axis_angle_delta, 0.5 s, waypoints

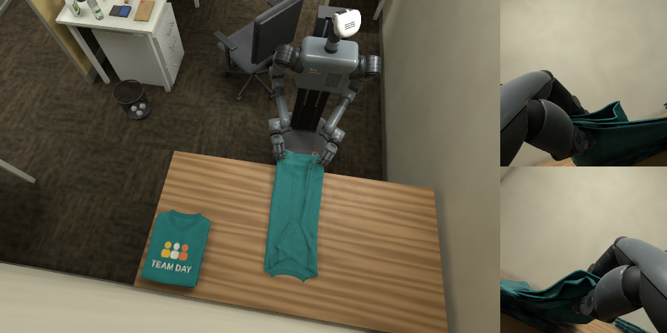R 491 -152 60, 84 31 -45, 48 -1 88, 0, tips 16 37 125, 24 51 125, 6 53 126, -13 48 121. L 490 58 62, 81 -40 -43, -47 -1 -88, 0, tips 17 -36 124, 24 -52 125, 6 -53 125, -13 -48 121. Base. Camera 1251 -209 1557, -41 -7 -91, -16 99 0

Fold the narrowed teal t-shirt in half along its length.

right position: 0.8 0.1 5.0; rotation: -0.03 1.00 0.01 9.0; thumb: 0.7 3.9 -1.9; index: -0.2 -2.2 -1.0; middle: 0.0 -1.2 -0.7; ring: 0.0 0.0 0.0
left position: 0.9 0.1 5.0; rotation: -0.10 0.98 -0.19 9.0; thumb: 0.5 -3.6 -1.8; index: -0.2 2.1 -1.0; middle: 0.0 1.1 -0.6; ring: 0.0 0.0 0.0
base: 0.0 0.0 0.0
